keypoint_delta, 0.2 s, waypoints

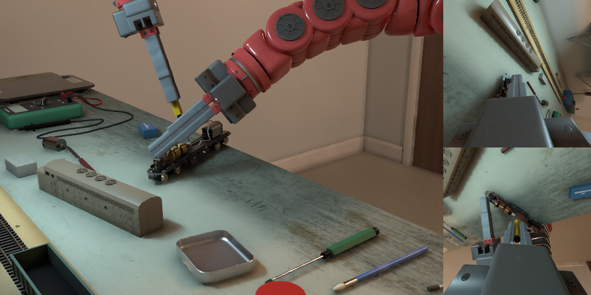R -78 186 803, 30 94 -14, 1 15 99, 10. L -91 240 711, -77 57 -28, -61 -78 11, 0. Camera 1140, -1 32 95, 100 3 0

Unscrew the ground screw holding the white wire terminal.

R502501500505500511493501490 L500501500501501501501501501
